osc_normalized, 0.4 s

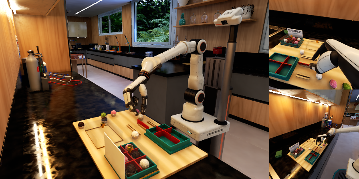R 624 186 84, 4 49 -87, 100 -1 4, 3, tips 21 49 176, 23 84 178, 9 62 106, -14 57 94, -30 56 84. Camera 1005 894 425, -43 -86 -27, -89 45 0

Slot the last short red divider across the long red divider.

[0.000, 0.044, -0.210, -0.013, 0.005, 0.001, 0.96, 0.000, 0.000, 0.000, 0.000, 0.000, 0.000, 0.000, 0.000, 0.000, 0.000, 0.000, 0.000, 0.000, 0.000, 0.000]
